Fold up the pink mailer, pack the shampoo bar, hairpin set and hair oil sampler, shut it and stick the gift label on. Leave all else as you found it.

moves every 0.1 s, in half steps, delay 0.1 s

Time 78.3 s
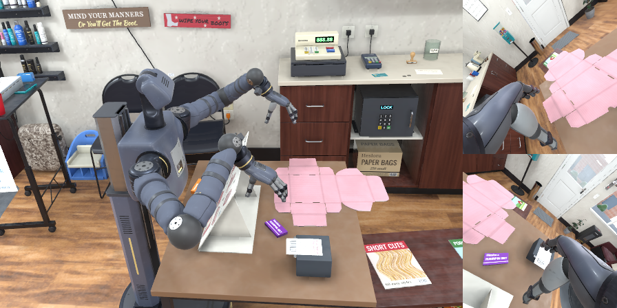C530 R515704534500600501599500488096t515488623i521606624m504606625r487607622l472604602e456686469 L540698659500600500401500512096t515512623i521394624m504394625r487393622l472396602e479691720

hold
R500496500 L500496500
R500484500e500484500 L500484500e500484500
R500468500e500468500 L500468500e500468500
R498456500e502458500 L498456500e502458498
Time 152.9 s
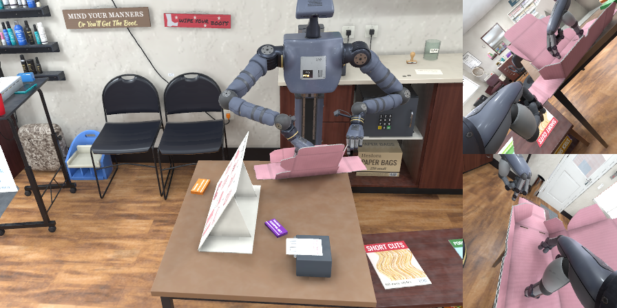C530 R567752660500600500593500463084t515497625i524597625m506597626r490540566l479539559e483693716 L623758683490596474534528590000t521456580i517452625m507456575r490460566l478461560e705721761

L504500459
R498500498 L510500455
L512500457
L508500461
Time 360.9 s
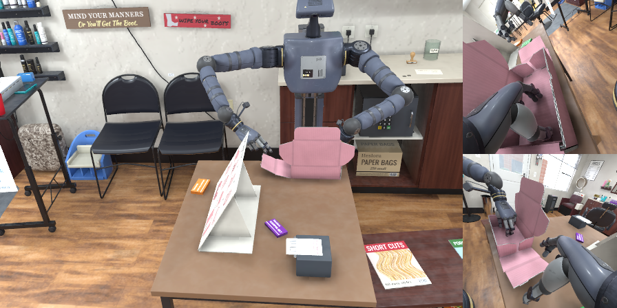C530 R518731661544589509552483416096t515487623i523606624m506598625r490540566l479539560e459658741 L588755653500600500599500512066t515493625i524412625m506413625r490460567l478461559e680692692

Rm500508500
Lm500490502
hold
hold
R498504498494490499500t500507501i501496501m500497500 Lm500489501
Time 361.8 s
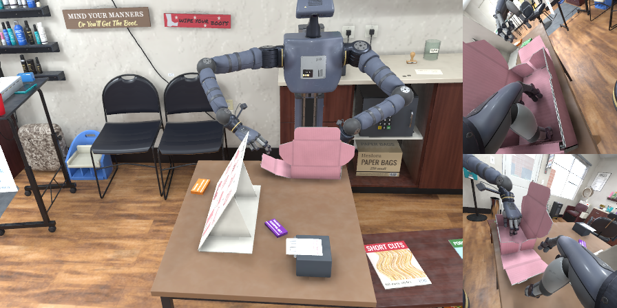C530 R518732661544590506563475426074t515503625i524590625m506595625r490540566l479539560e458662741 L588755653499600500599501512066t515494624i524412625m506413625r490460567l478461559e680692692

R496506500486478497500t500507500i500489500m500488500
R496506500486476497500t500508500i500495500m500488500 Lt500499501
R496508498484476498500i500496500m500495500
R498508498484478500500t500499500i500499500m501500500
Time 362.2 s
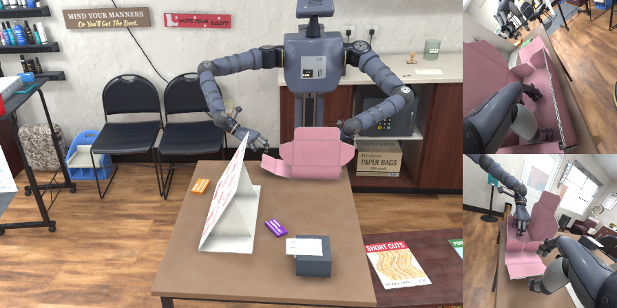C530 R517732662544590503574466442052t515513624i524580625m506580625r490540566l479539560e459666740 L588755653499600500599501512066t515494624i524412625m506413625r490460567l478461559e680692692

R498510500484478500500t501508499i500494499m500496499r500500499l500500499 Lm500489502
R498510500484478498500t500501500i500499500m500498500r499500500l501500500 Lt499499501
R498512500486478497500t501510499i500495500m500495499r500501499l500500499
R496514498486478497500t500498500i500502500m500500501r500500501l500500501
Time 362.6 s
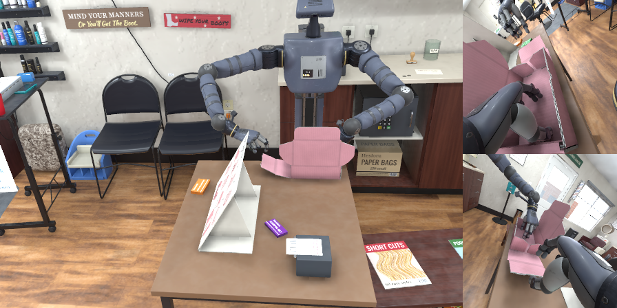C530 R517734663544590498582459461045t515517624i524577625m506578625r490540566l479539559e460669738 L588755653500600500599500512066t515493625i524412625m506412625r490460567l478461559e680692692

R498516498484478498500i500502500
R500520498484478498500
R504530498486478497500m500501500 L504528502t500497500i500503501m500500501r500500499
R512550497489486495500 Lt501490500i500506501m500507500r500500497l501499498
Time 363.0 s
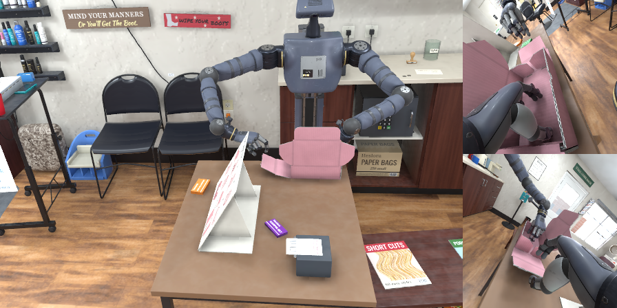C530 R517737663546588495586454481047t515516624i524578625m506578626r490540566l479539560e462673735 L588755653499600500599501512068t515494625i524412625m507410625r490460567l478461559e680692692

R520564494493494493500 Lt501481499i499510500m500512499
R531540493 Lt501476497i499511499m499514498r500500497l501500497
R541504492 Lt501477498i499509500r500500497l500500498
R543466490 Lt501487499i500505500m500501500r500500497l500500498
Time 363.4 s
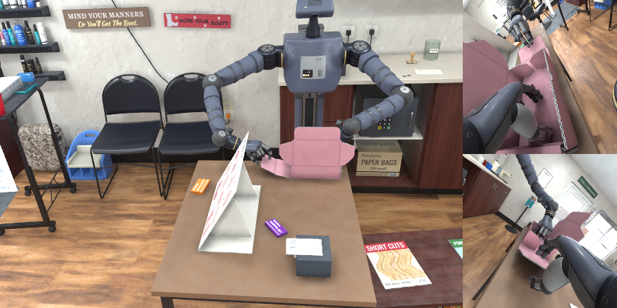C530 R522746663550586493585450487047t515516624i524578625m506579626r490540566l479539560e465678731 L588755653500600501599500512052t515486624i523417625m506422624r490460563l479461557e679692692

R541440490 Lt500498500i500502500m500496501r500500497l500500498
R549430489500500502500 Lt500505501i499500500m500494501r500500497l501499498
R565430488500500504500e501458488 Lt500508501i500499500m500495501l500499498
R579440484500500504500e511462473 Lt500509501i500498500m500496501r500499498
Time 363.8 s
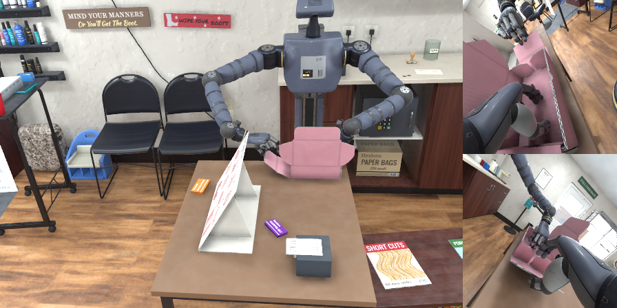C530 R533733661549587493586451487048t515515624i524578625m506579626r490540566l479539560e465671730 L588755653500600501599500512047t515480624i523418625m506419624r490460560l479460554e679692692

R589454483502500504500 Lt500510501m500496501r499498500
R593472483502500504500 Li500496501l500500501
R595488483500500504500 Lt500511501r500500502l500501502
R593504483500500504500t499500501 Lt500512501i500496500r500500503l500501503
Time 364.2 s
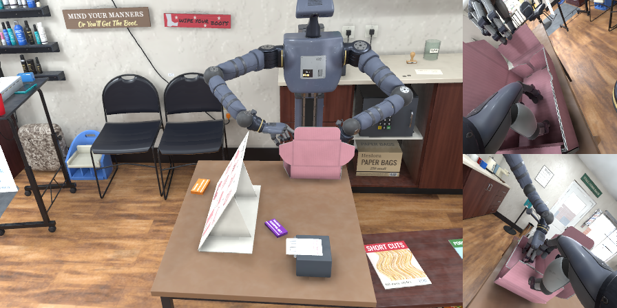C530 R552724658546589494588454487048t515515624i524578625m506579626r490540566l479539560e470666721 L588755653500600501599500512048t515481624i523418625m506417625r490459559l478459554e679692692

R585516486500500504500
R551514489500500502500 Lr500500502l501500502
Rt500503500 Lm500497500r500500502
Ll501500501
